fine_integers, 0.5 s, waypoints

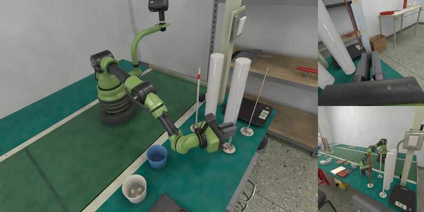R 511 104 861, 54 84 0, 84 -54 0, 9. Camera 627 -333 1313, -55 55 -63, 75 65 -9
51120,10370,86089,-16207,-8804,-16187,871

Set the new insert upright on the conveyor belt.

51131,10362,88211,-16201,-8812,-16174,29
